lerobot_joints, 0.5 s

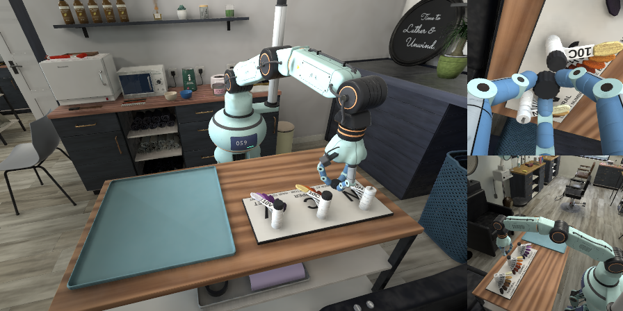R joints -9 58 35 1 82 -165, 673 115 162, -3 3 -100, -99 10 3, 22, tips 0 -18 146, 18 10 146, -17 10 146. Torso joints 309. Base. Camera 1086 -261 567, -83 17 -53, 22 98 -3
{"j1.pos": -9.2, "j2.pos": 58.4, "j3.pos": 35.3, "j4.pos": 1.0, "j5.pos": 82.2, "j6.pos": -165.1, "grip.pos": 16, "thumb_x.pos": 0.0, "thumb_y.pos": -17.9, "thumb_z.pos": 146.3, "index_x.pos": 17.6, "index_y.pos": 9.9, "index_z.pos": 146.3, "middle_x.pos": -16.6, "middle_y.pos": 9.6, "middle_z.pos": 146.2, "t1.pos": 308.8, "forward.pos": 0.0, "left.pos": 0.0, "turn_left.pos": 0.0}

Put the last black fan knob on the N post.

{"j1.pos": -9.2, "j2.pos": 58.2, "j3.pos": 35.6, "j4.pos": 0.9, "j5.pos": 82.1, "j6.pos": -165.0, "grip.pos": 5, "thumb_x.pos": 0.0, "thumb_y.pos": -3.5, "thumb_z.pos": 139.2, "index_x.pos": -1.0, "index_y.pos": -0.7, "index_z.pos": 136.1, "middle_x.pos": 1.7, "middle_y.pos": -1.1, "middle_z.pos": 135.2, "t1.pos": 308.8, "forward.pos": 1.4, "left.pos": 17.2, "turn_left.pos": 0.0}
